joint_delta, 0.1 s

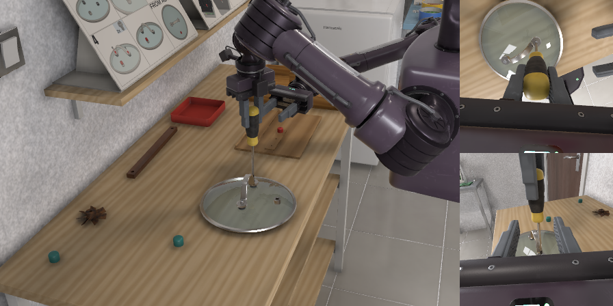R joints 59 70 -80 106 -7 48 63, 483 -101 193, 9 99 -6, 100 -9 0, 46. L joints 124 6 -112 84 -75 35 141, 492 -7 218, 0 0 -100, -42 -91 0, 28. Torso joints 673. Base. Camera -89 1085 830, 44 -75 -49, -87 -49 -4

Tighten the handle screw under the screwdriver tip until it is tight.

L495502497503506496476472 B500500500
